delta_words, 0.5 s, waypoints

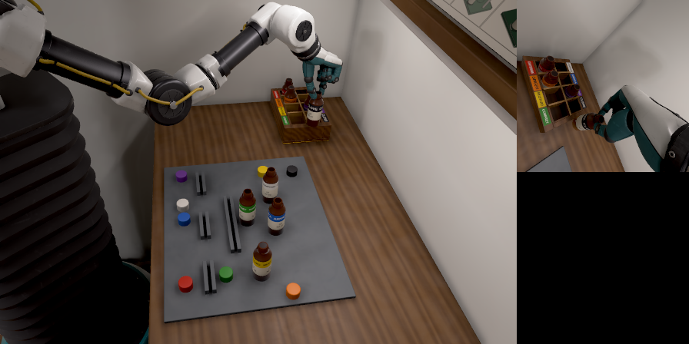R 169 562 927, 11 99 -11, 71 0 71, 7, tips 15 30 124, 16 60 126, 7 45 63, -10 43 56, -22 42 51. Base. Camera 735, 2 67 74, 100 -3 0

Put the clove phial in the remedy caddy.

R right 7 down 2 away 53 ccw 9 close 7t501513496i502488496m500500500r500499500l501500500 B500500500
